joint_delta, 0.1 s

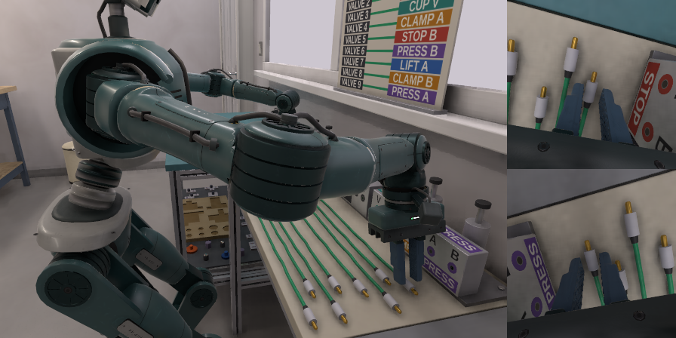R joints 80 58 -90 92 -107 86 -53, 495 -372 826, 6 -21 -98, -100 1 -6, 20. L joints 80 50 -90 96 72 -89 138, 492 298 826, 6 21 -98, 100 2 6, 20. Torso joints 332. Base. Camera 140 -765 1184, 20 92 -34, 98 -22 0

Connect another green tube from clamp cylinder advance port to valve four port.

R491498497496494489502500 L490498498496493510500500 B500500500
